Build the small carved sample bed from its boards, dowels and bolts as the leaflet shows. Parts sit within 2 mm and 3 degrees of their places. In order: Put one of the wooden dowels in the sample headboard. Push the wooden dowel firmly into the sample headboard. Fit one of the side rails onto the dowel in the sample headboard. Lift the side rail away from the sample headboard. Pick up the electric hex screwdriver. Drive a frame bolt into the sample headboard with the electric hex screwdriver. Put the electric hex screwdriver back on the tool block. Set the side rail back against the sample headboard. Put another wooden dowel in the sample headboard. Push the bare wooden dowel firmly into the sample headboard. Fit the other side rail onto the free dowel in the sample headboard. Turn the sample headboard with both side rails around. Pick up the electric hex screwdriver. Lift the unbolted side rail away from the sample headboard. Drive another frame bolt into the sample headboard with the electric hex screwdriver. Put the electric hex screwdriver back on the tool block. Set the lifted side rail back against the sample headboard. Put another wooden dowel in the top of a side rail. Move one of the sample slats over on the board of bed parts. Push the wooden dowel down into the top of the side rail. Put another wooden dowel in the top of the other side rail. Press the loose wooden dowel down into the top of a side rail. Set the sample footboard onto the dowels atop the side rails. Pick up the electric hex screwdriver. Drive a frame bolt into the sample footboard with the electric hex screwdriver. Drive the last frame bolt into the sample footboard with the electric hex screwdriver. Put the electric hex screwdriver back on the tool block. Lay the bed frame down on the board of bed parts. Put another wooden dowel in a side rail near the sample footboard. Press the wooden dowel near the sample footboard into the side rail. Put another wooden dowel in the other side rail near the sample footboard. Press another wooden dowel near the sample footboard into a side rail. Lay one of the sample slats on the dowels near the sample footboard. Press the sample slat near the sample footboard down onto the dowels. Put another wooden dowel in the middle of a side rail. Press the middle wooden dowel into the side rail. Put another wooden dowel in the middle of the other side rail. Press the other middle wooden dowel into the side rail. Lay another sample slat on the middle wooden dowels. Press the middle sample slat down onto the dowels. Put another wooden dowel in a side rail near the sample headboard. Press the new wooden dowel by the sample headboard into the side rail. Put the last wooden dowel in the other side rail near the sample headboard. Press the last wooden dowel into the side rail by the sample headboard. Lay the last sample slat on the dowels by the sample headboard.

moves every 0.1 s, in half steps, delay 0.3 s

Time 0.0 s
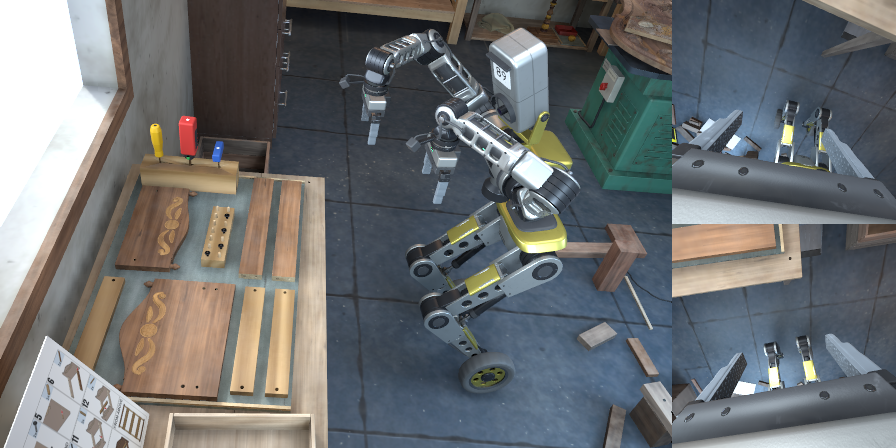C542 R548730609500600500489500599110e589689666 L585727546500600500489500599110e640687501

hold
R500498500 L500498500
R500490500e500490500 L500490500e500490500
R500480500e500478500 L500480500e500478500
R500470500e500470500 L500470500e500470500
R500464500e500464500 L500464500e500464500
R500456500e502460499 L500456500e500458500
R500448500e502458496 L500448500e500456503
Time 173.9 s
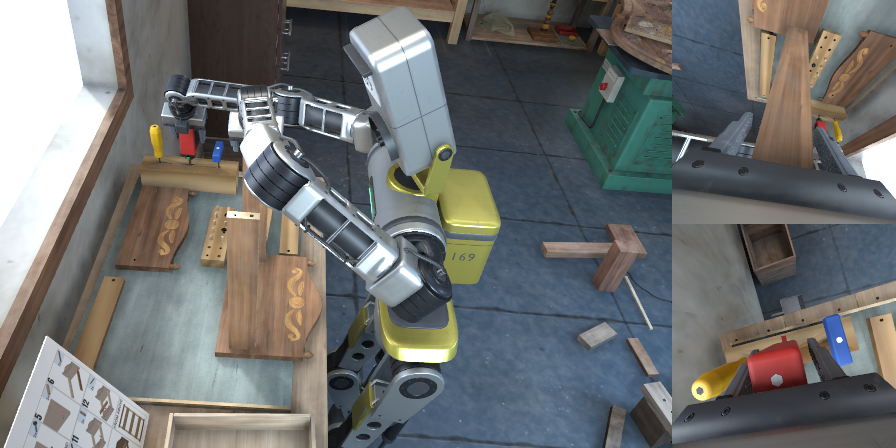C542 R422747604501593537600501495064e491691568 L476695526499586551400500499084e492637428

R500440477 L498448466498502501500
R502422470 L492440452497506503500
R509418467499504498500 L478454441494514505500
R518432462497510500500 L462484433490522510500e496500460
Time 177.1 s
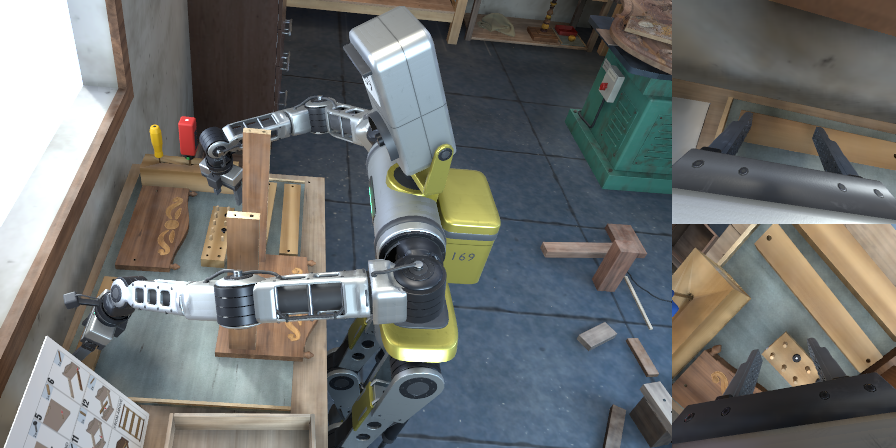C542 R454766566512597521586500450064e513704583 L390771443441581500500500600084e479693413

R497538500498500501471
R497540500
R497532500
R498520501500502500500
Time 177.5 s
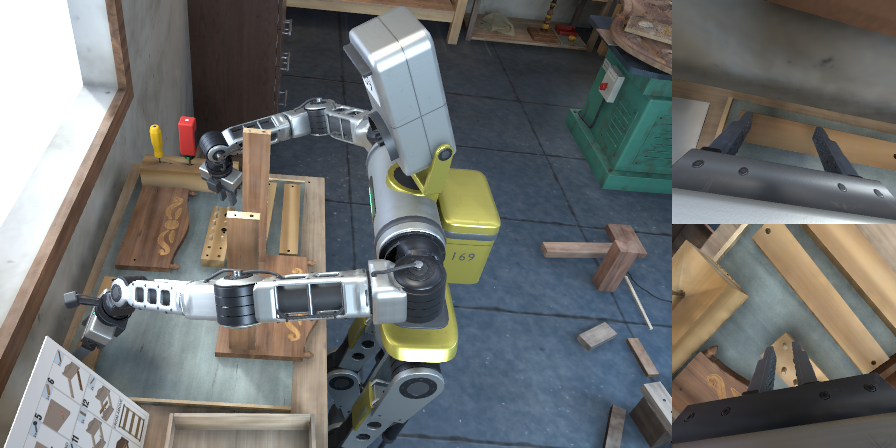C542 R454771566512597521586500450017e513706582 L390771443441581500500500600084e479693413

R500510500
hold
hold
R502500499500500500483
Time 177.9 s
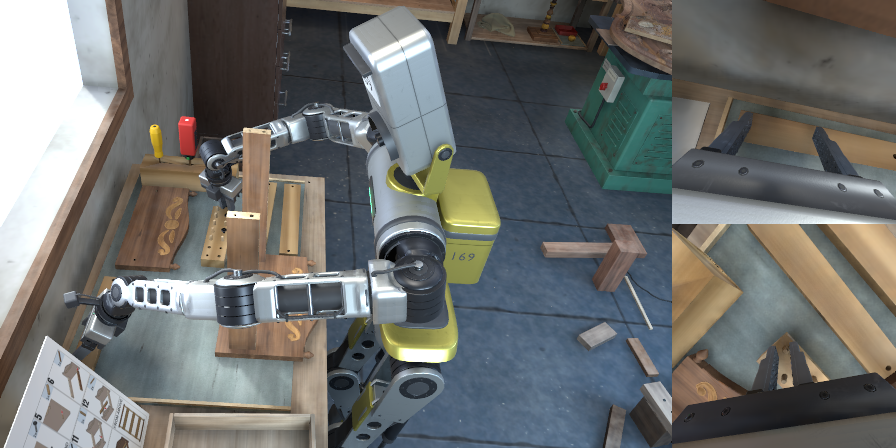C542 R453776566512597521586500449017e512708581 L390771443441581500500500600084e479693413

hold
hold
hold
hold
hold
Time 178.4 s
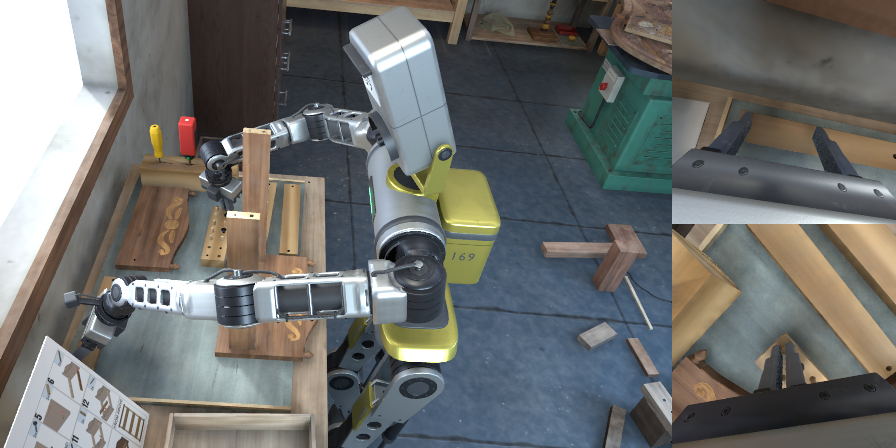C542 R453777566512597521586500449006e512708581 L390771443441581500500500600084e479693413

hold
hold
hold
hold
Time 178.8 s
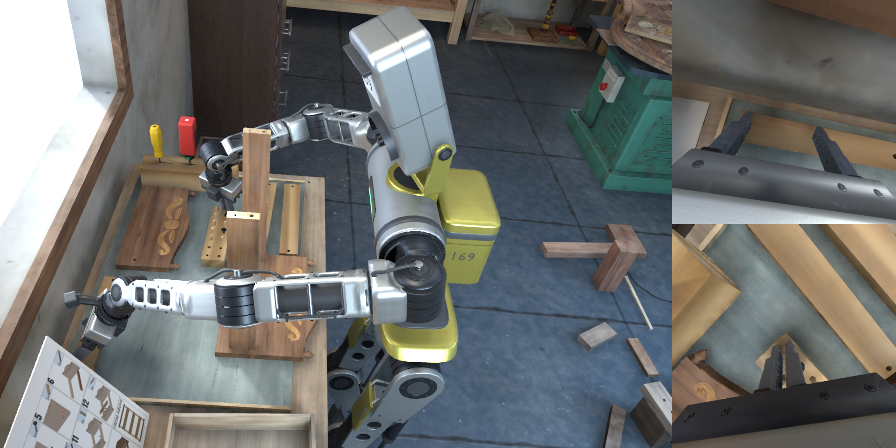C542 R453777566512597521586500449006e512708581 L390771443441581500500500600084e479693413

hold
hold
hold
hold
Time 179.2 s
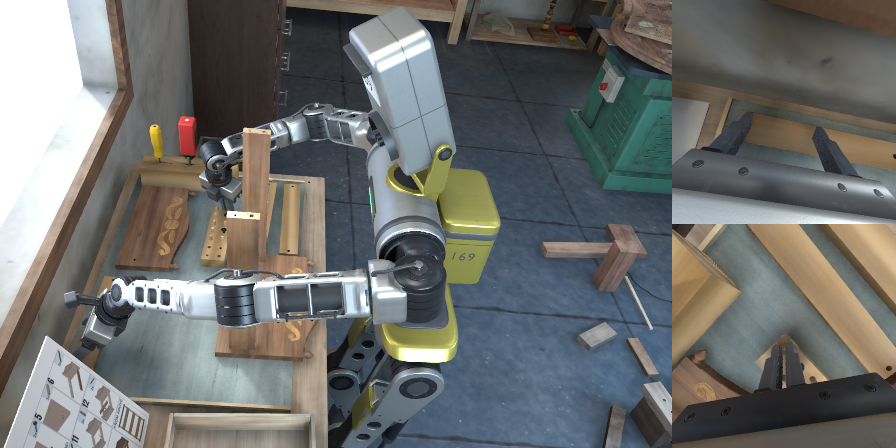C542 R453776566512597521586500449006e512708581 L390771443441581500500500600084e479693413

R500486500 L500516500
R500472500 L500530500
R500450497499502498500 L500540503
R501430492499508498500 L497540500
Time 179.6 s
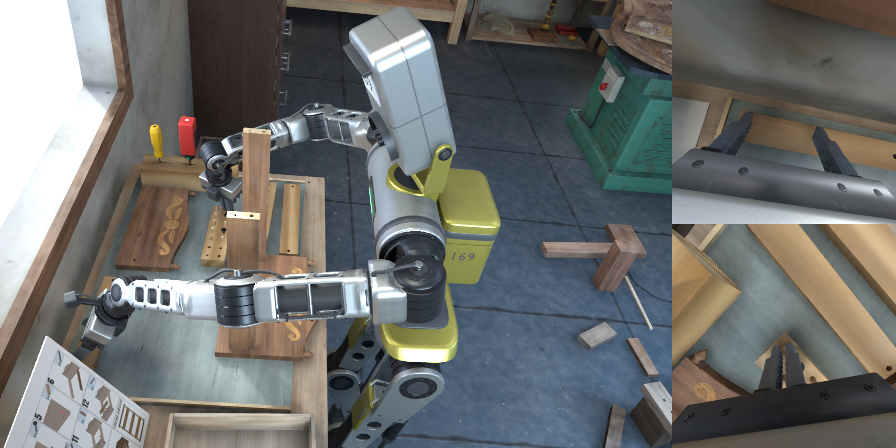C542 R453776566512597521586500449006e512708581 L390771443441581500500500600084e479694414

R505412483497520497500 L498532501
R508400475496532495500 L500520500
R509392467492540493500e480458503
R510390461491546492500e478436508 L506518501
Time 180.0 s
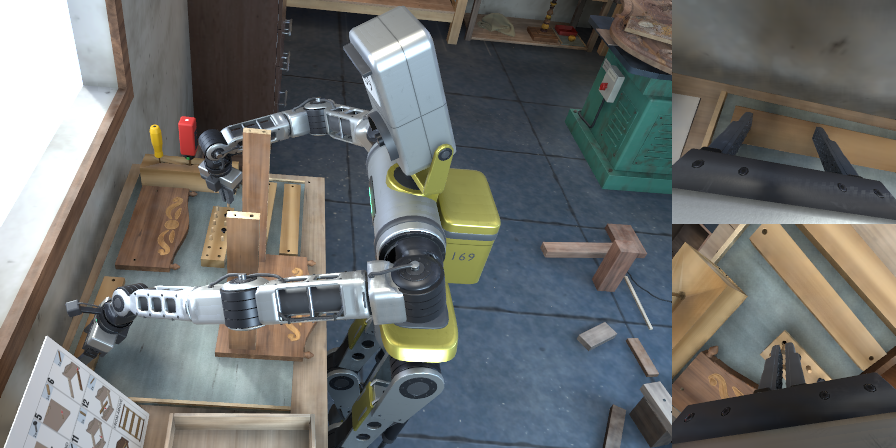C542 R454763565514597519583499445006e512703583 L389779443441581500500500600084e482703421

R509388460494548492500e479428506 L517518499501502494500
R512388460497548493500e481430502 L534518498501502492500
R514388463499542496500e488428502 L561518500500500487500e487464433
R517390466503536497500e493426501 L583520498500498484500e491468428
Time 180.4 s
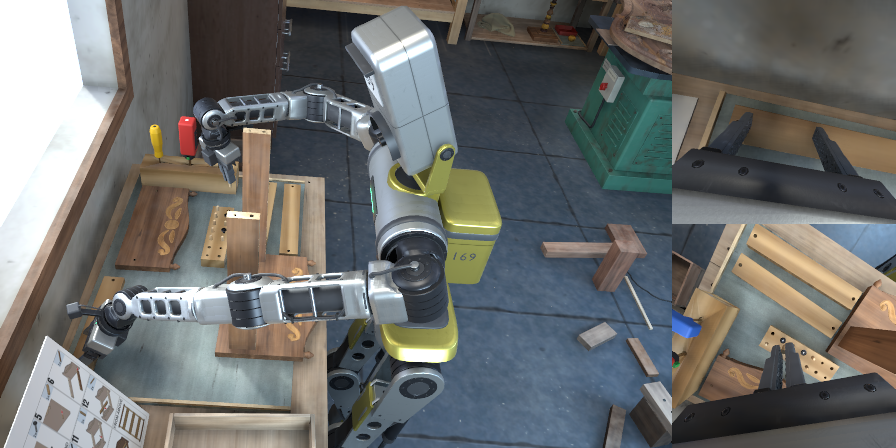C542 R456739557522597508562493422006e508691584 L389779443440580500500500600084e482702419

R517392471507530499500e495416497 L596520498501500482500e500474426
R519392472510526500500e502402493 L601520498501500479500
R520388474513526500500e506392485 L601518498501500479500
R520386474513526500500e511386476 L597518499501500482500
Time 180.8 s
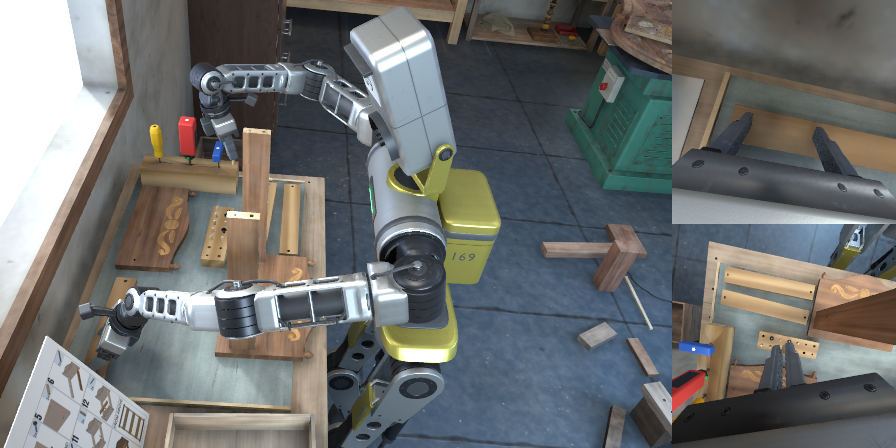C542 R461711549526597502533493406006e506674584 L404780443447585500500500600084e480694404

R522388470513528500500e519386467 L577518497500500484500
R523390468511530501500e526388459 L556518496500500487500
R530406458508538501500e528416467 L536518497500500490500
R537426444503550503500e525446480
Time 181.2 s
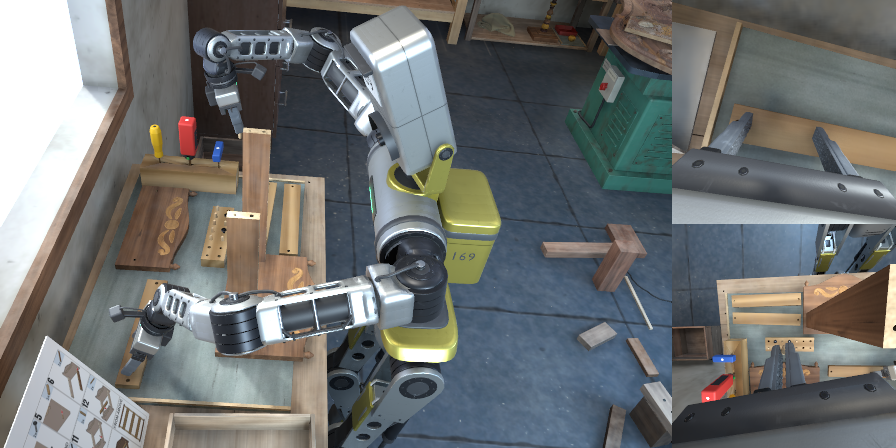C542 R465689543527596505516501401006e509649579 L420780443455589500501500600084e480689395

R543458435497558505500 L512518498501500494500
R543486429493562503500
R533506442491552502500
R521518462494534502500
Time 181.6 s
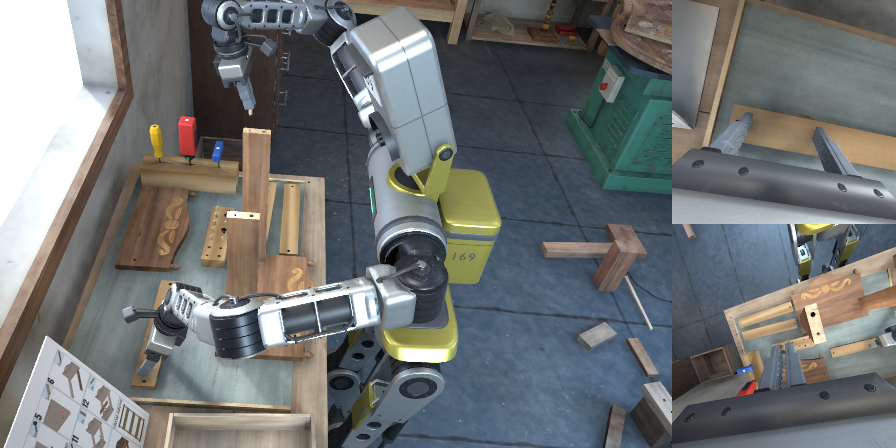C542 R473670533525597501482506402006e515635575 L424780443457590500500500600084e481688394

R509522482497518503500
R501518494
R497512500
hold
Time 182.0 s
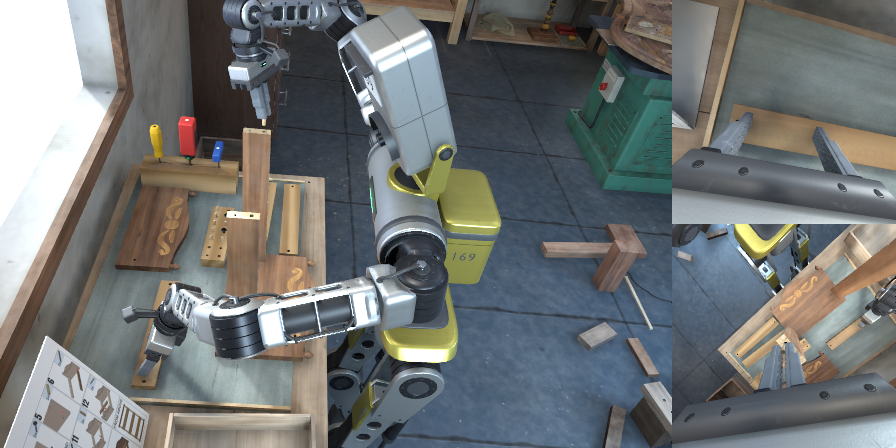C542 R480673522521597488450500413006e519636577 L424780443457591500501500600084e481688394

hold
hold
hold
hold
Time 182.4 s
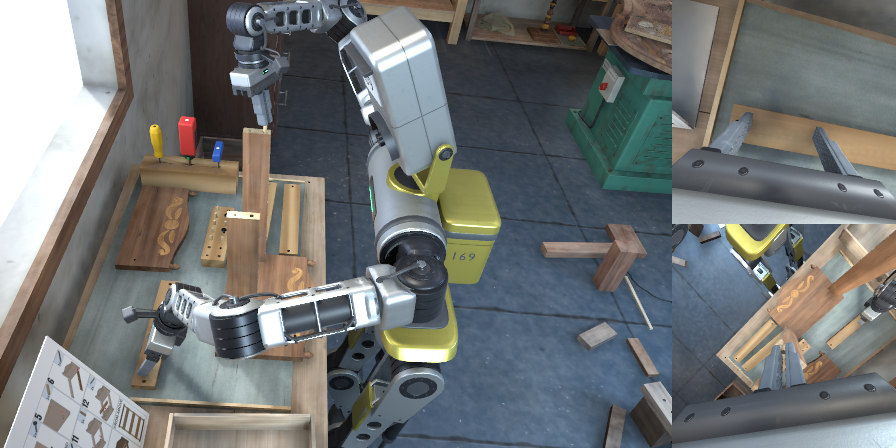C542 R480674522521597488450500414006e519636578 L424780443458591500501500600084e481688394

R496500498
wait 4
R497496503
R497492505
R497494505
R495500507499500498500
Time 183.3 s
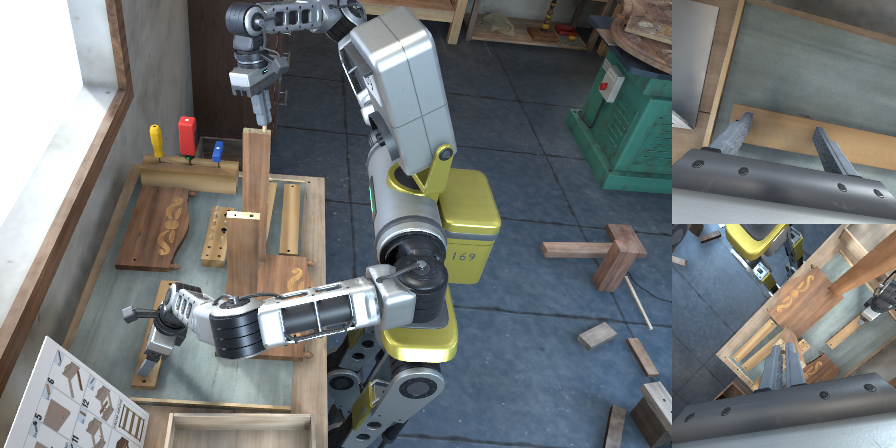C542 R480674522521597488450500414006e518636578 L424780443458591500501500600084e481688394

R495506504
R497512503
hold
hold
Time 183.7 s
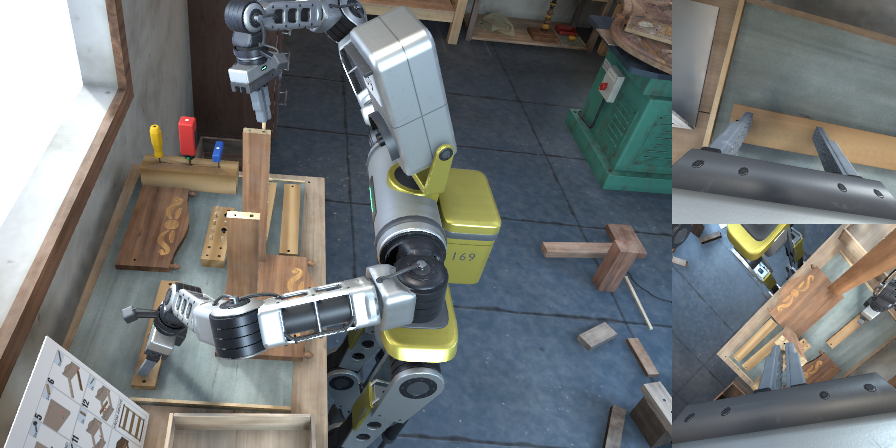C542 R479673523521597487450500414006e518637578 L424780443458591500501500600084e481688394

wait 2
R499502498
R499506498
R497508500
R497508500
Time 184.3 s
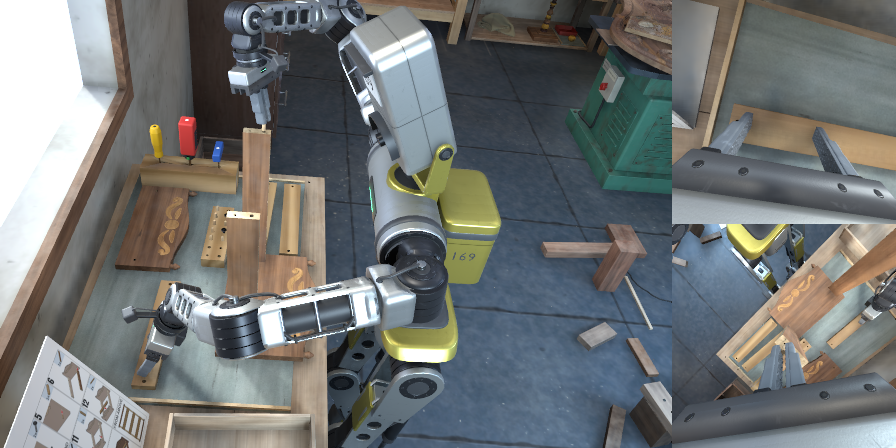C542 R479675523521597487450500414006e518637578 L424780443458591500501500600084e481688394

R498508501
R498506501
hold
hold
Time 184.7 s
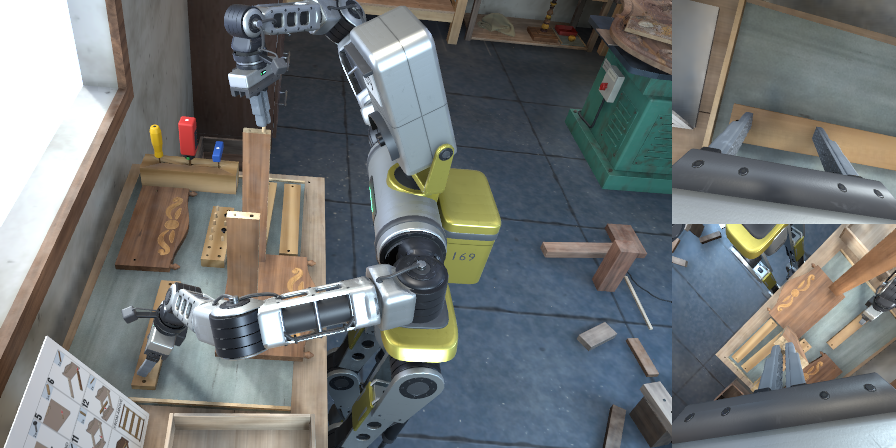C542 R479676523521597487450500414006e518638579 L424780443458591500501500600084e481688394

hold
R498502501500500500514
hold
hold
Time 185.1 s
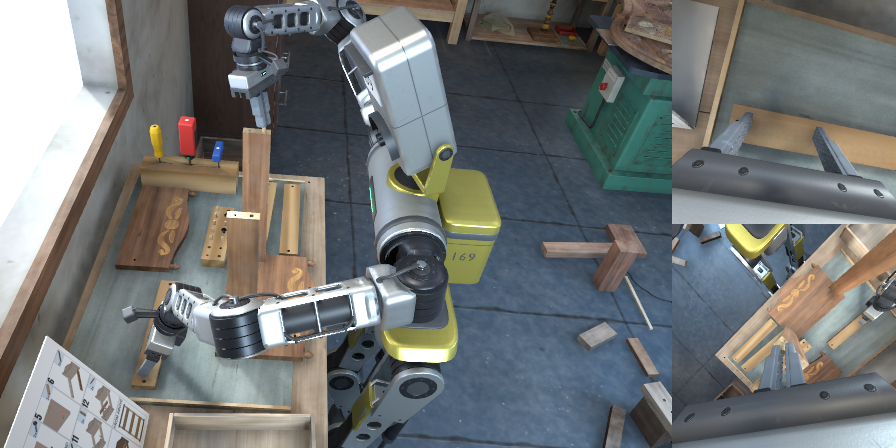C542 R479676523521597487450500414006e518638579 L424780443458591500501500600084e480688394

hold
R499498498
R497496500503500503500
R497492500504500505500e506488495
R497488500505500506500
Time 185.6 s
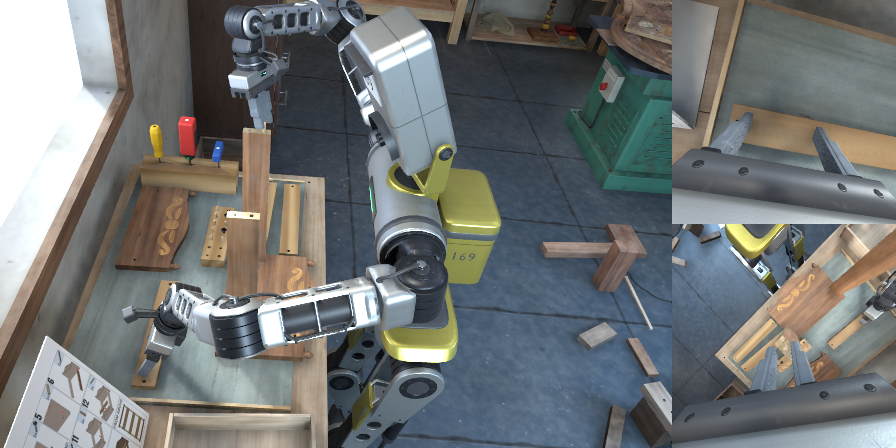C542 R479676523521597487450500414020e518638579 L424780443458591500501500600084e481688394

R496484501505500509500
R496486501503500507500
R496490498504500505500
R493496495506500508500
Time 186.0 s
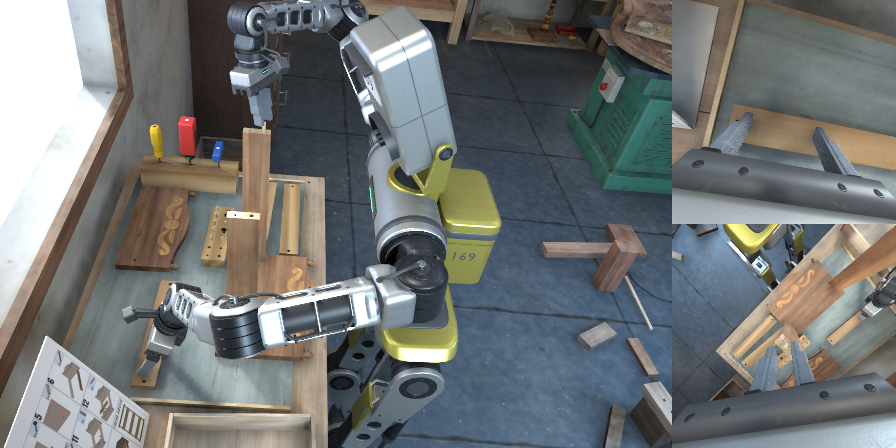C542 R479674523516598490450500414020e520636578 L424780443458591500501500600084e481688394

R492500491508500514500
R492506486510500515500
R490514485510500515500
R491524489507500512500
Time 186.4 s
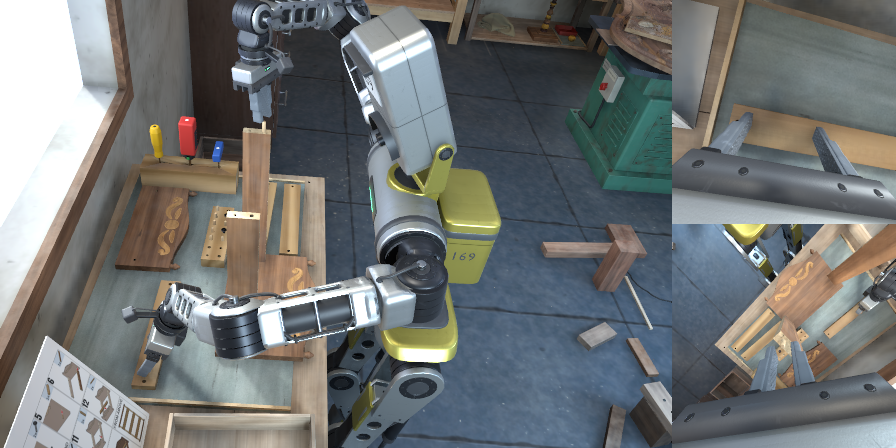C542 R478672522507600496450500414020e520634577 L424780443458591500501500600084e481688394

R495532494
R496538498500500503500
R497546500
R496546501
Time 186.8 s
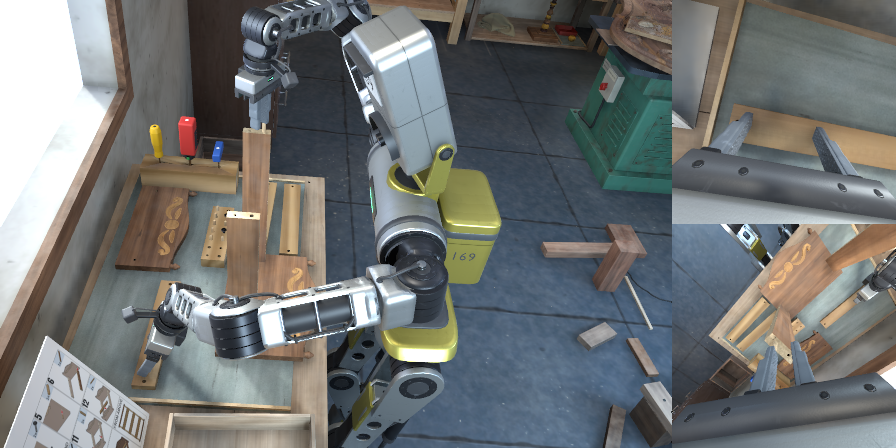C542 R477676520500600501450500414021e520633576 L424780443457590500501500600084e480688394

R498544501
R498544501
R496538501
R496526501 L509518498
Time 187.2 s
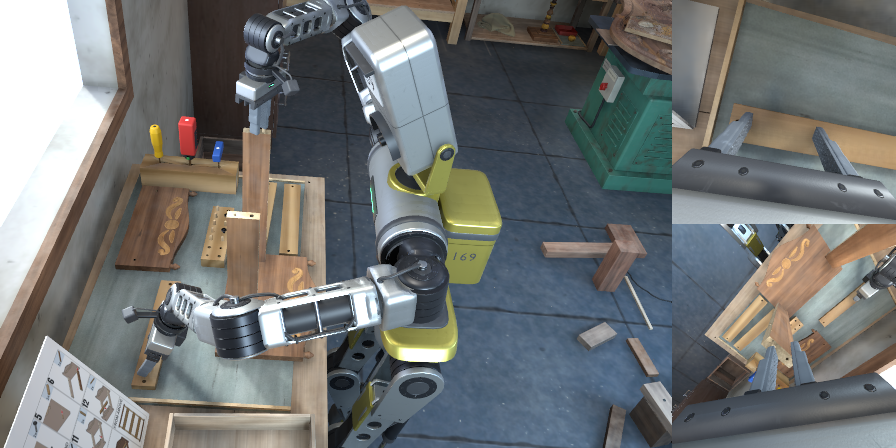C542 R477678520498600501450500414021e520633577 L424780443457590500501500600084e480688395

R496510501e503500500
R497496500e506496498
R497482500
R497482500
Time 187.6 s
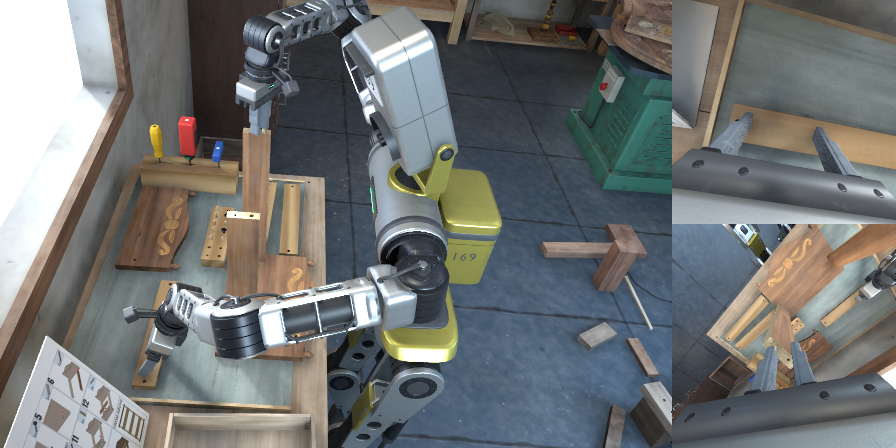C542 R477678520499600501450501413020e520633576 L425780443458591500501500600084e481688394

hold
hold
hold
L509510498500500497482
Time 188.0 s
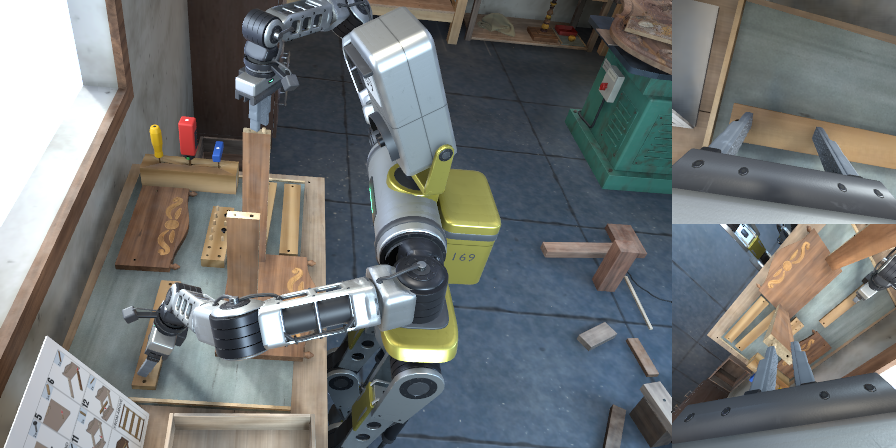C542 R477675520499600500450500414020e521632576 L425780443458591500501500600084e481688394

L509500498
L506484498502498496500
L502468499502494496500
L500464503503480495500
L501470507507464492500
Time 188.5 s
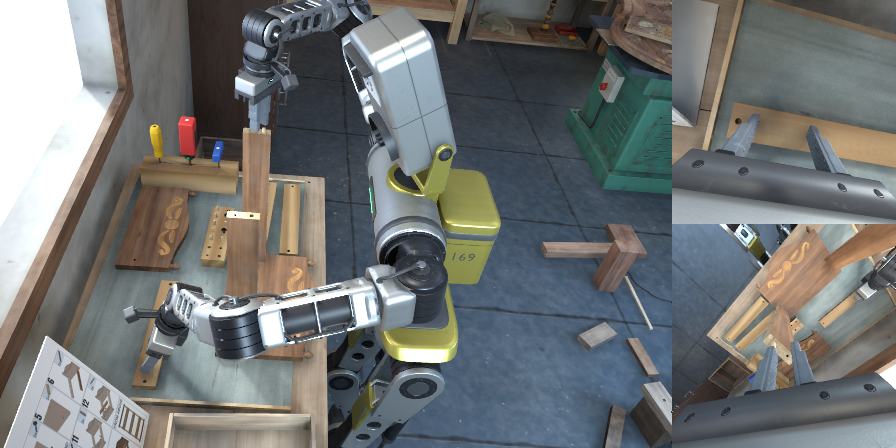C542 R476676520500600500450500414020e521632576 L426779442459591501500500600066e481687393

L500482513511444488500
L501492517516426485500
L502500519517418483500
L501500520518414481500
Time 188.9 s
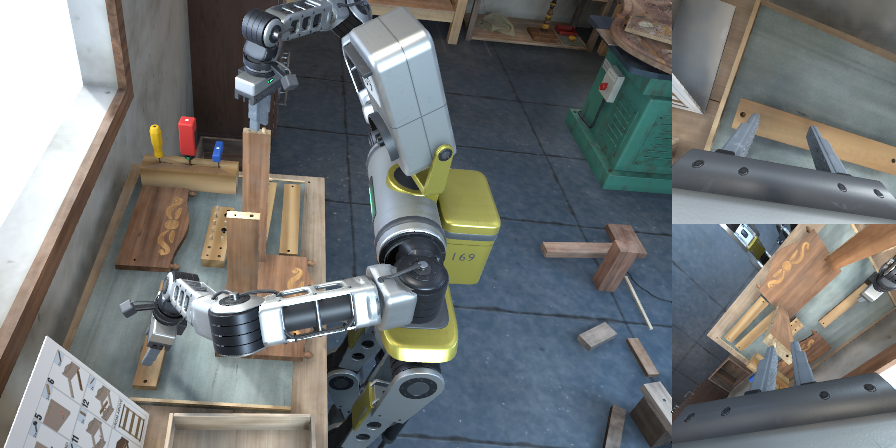C542 R477675520499600500450500414020e521632576 L426772443464593496480496598066e480684395

L502500522518412481500
L503502523519414482500
L503502523517420483500
R500500500 L502500522516428485500
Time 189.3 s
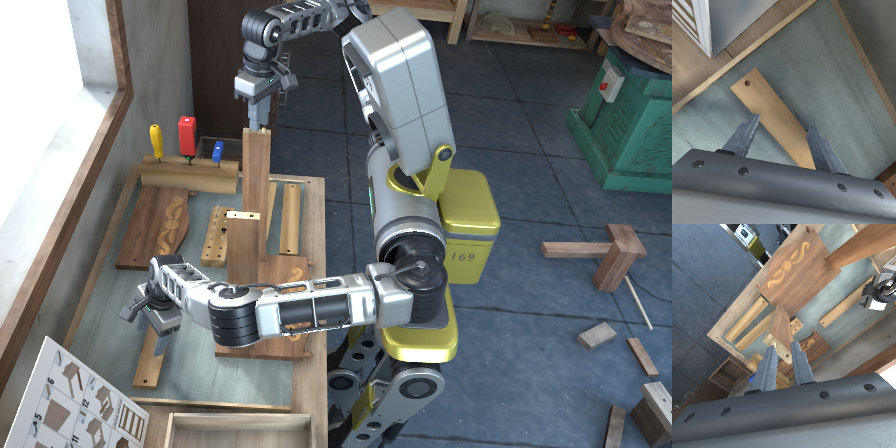C542 R477675520499600500450500414020e521632576 L426772448482598492424491565066e479689404

L501500517511446488500
L500500510507466492500
L501500504503484497500
L498500501
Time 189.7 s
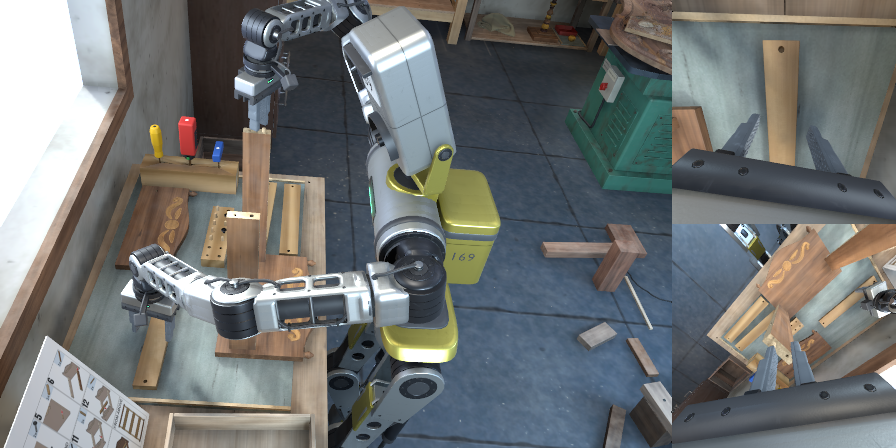C542 R477675520499600500450500414020e521632576 L426772453499600499400499507066e479693409

hold
hold
L500510500
L500522500
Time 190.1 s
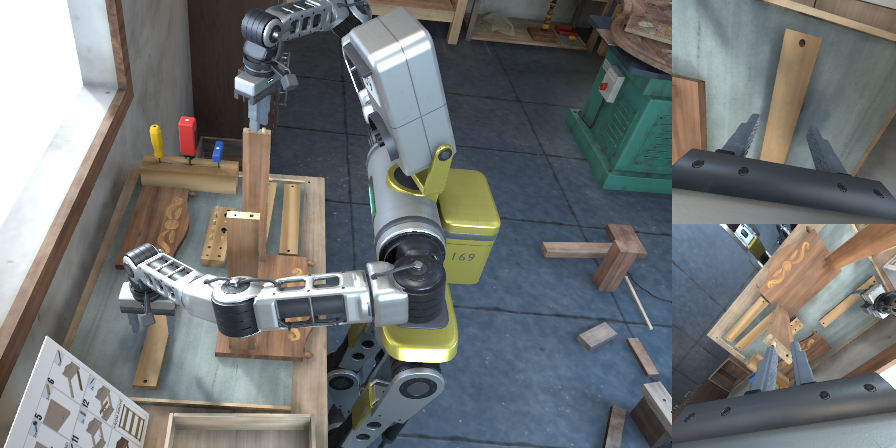C542 R477675520499600500450500414020e521632576 L426772454500600500400500500066e479693410

L501532502499500498500
L501536502
L501534502
L500528497
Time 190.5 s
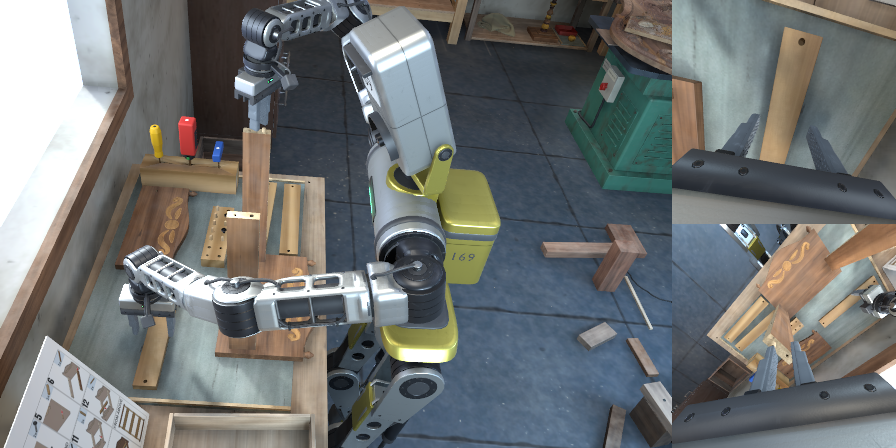C542 R477675520499600500450500414020e521632576 L426775454500600500400500500066e480696412

L502520499
L500512500
L498506501
hold
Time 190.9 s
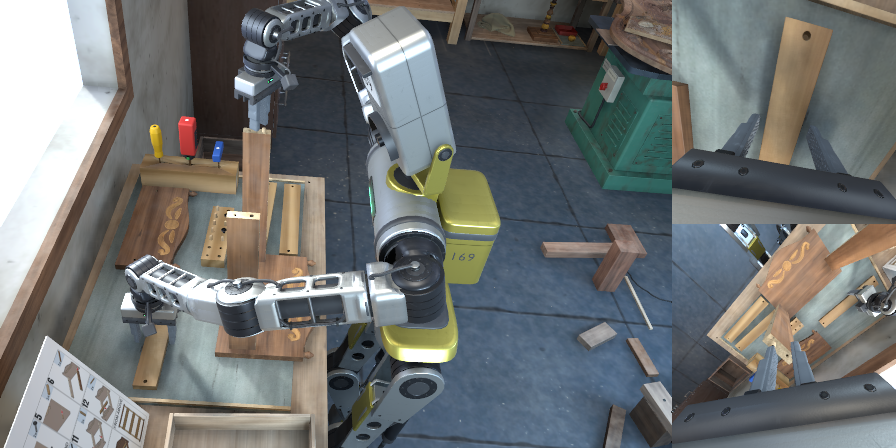C542 R477675520499600500450500414020e521632576 L427782454501600500400501500066e481699415

L500500500
hold
L499500498500500500460
L500500500500500500460
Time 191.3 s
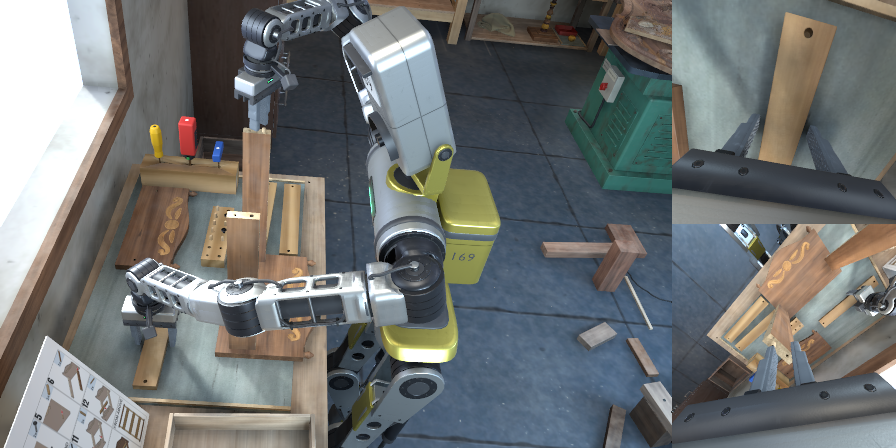C542 R477675520499600500450500414020e521632576 L427783454500600500400500500066e481700416

L500500500500500500460
L500500500500500500490
L500500500500500500490
L500500500500500500490
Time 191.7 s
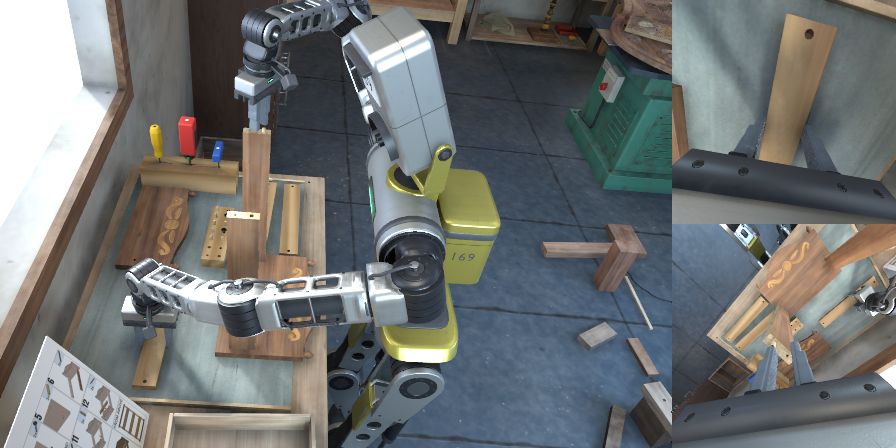C542 R477675520499600500450500414020e521632576 L427783454500600500400500500049e481700415

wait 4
L500492500
L503484497500496500500
L512478490500482500500
L528474480500466500500
L546478465500442500500
L566486452502418499500e508466404
L577494446502404499500
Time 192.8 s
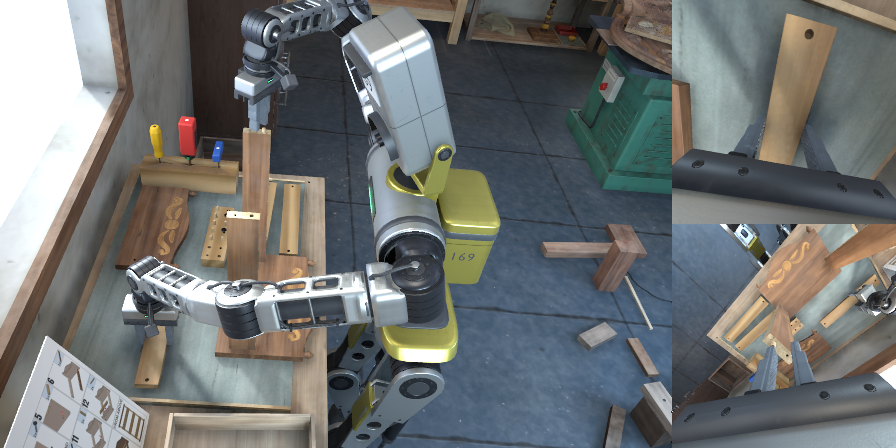C542 R476675520499600500450500414020e521632576 L430779452500600499401500486049e480696408

L581498445500400500500
L583500444500398500500
L585502442502398499500
L572506452502414499500
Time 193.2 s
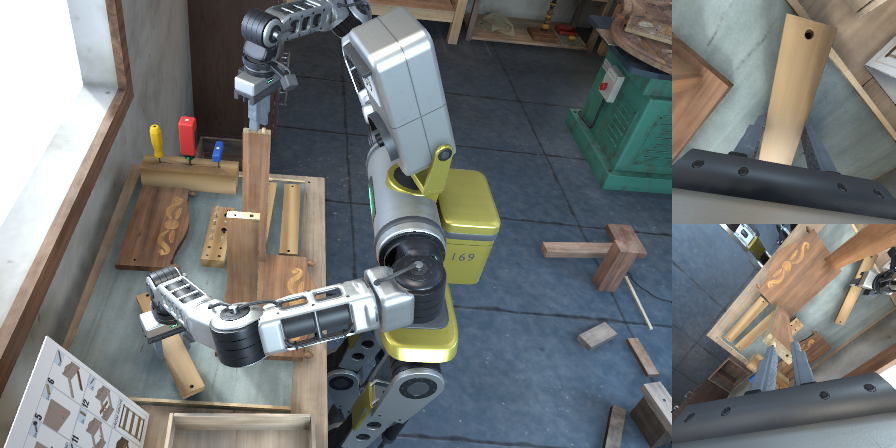C542 R476675520500600500450500414020e521632576 L446777440500600500433500426049e483690387

L554514465500436497500
L531520481500460497500
L514522492500482500500
L503518497
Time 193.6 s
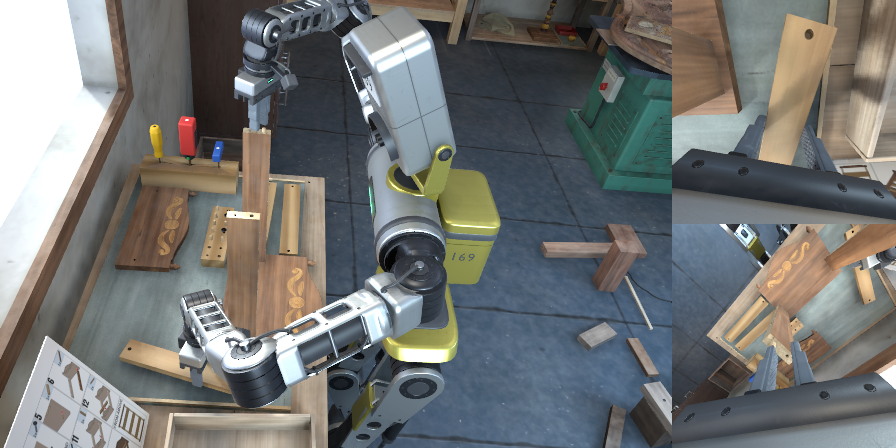C542 R477675520499600500450500414020e521632576 L460778430499600501486501401049e491690372

L500512500e497500505
L500506500500500500500
hold
hold
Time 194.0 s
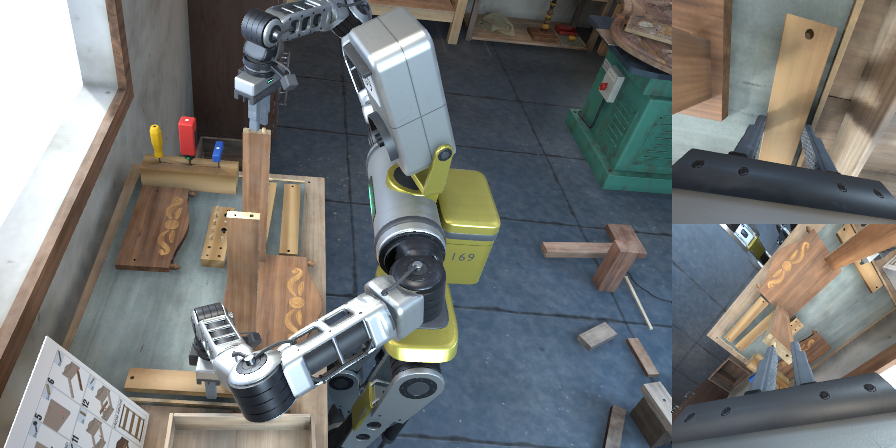C542 R476675520499600500450500414020e521632576 L463783428500600501499501400049e491691372

L500500500500500500513
hold
hold
hold
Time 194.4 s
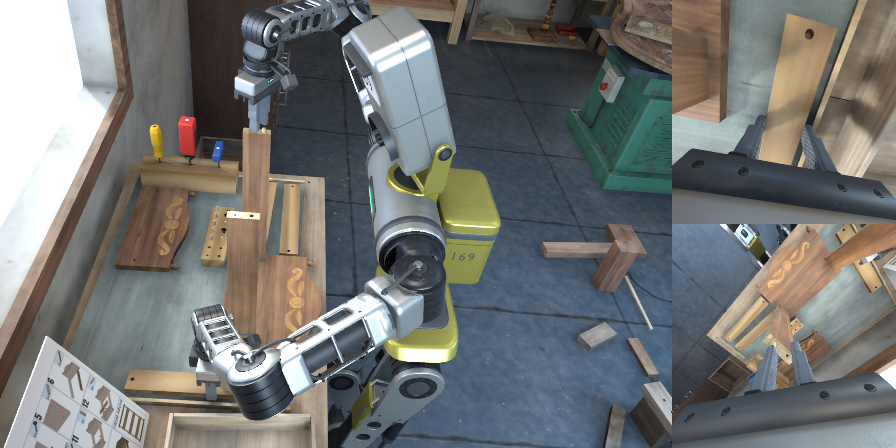C542 R477675520499600500450500414020e521632576 L463783428500600501499501400054e491691372

hold
L500488500
L500472500
L500444500
L500420500
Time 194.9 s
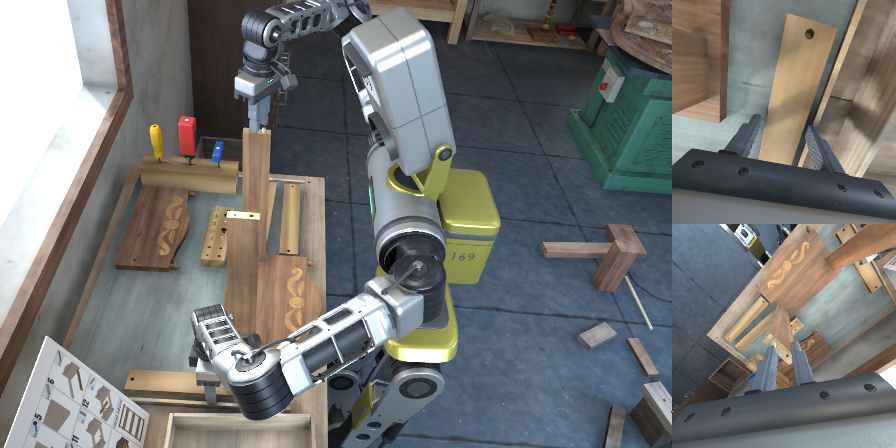C542 R476675520499600500450500414020e521632576 L463783428500600501499501400062e491691372

L500410500
L500410500
L500428500
L500452500e502472496
